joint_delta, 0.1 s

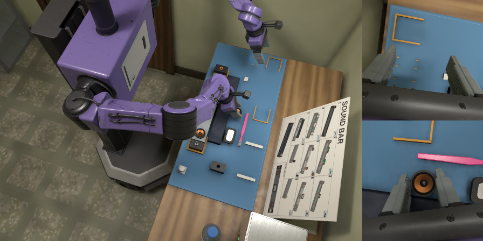R joints 105 0 51 96 51 55 81, 499 67 42, 47 13 -87, 28 -96 0, 41. L joints 81 75 88 114 45 73 25, 537 328 116, 44 0 -90, -1 -100 0, 82. Torso joints 701. Base. Camera 486 -544 1160, -16 40 -90, 95 31 -2

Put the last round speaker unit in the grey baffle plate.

R508504504508505503497490 B500500500
